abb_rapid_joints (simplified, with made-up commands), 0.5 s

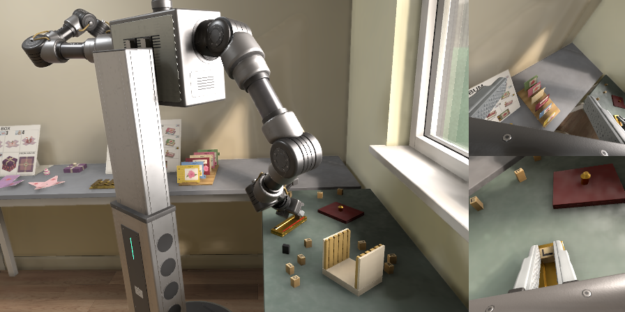R joints -10 44 -70 97 52 -25 -138, 318 -326 795, 78 -1 -62, -1 -100 0, 20. L joints 92 124 -56 129 -62 30 -74, 297 534 1374, 74 -29 -60, -24 -96 16, 110. Torso joints 922. Base. Camera -685 -957 1370, 70 65 -28, 67 -74 -5
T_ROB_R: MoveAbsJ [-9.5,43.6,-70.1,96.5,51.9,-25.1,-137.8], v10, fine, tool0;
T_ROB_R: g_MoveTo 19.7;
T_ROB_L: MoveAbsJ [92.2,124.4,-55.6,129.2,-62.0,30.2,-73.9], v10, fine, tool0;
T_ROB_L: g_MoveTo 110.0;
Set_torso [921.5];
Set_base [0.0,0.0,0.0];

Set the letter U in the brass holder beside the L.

T_ROB_R: MoveAbsJ [-9.6,44.0,-70.0,97.5,52.2,-25.5,-138.3], v10, fine, tool0;
T_ROB_R: g_MoveTo 35.7;
